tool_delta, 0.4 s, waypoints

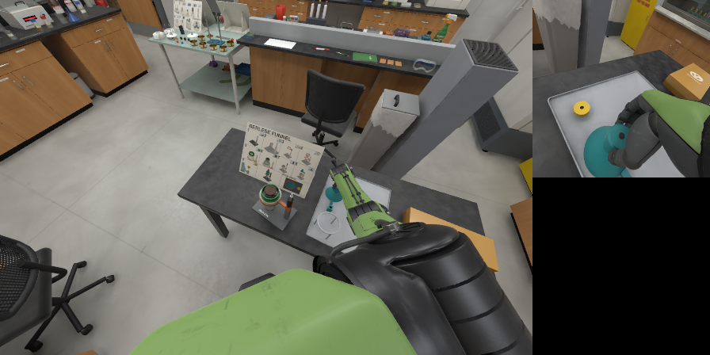R 383 798 482, -15 97 17, 99 14 4, 34, tips 15 20 124, 24 69 125, 6 70 125, -10 41 59. Base. Camera 877, 0 83 56, 100 0 0

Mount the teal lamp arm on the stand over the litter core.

R505496476497501505485t503533489i498484496m499484493r500502497 B500500500
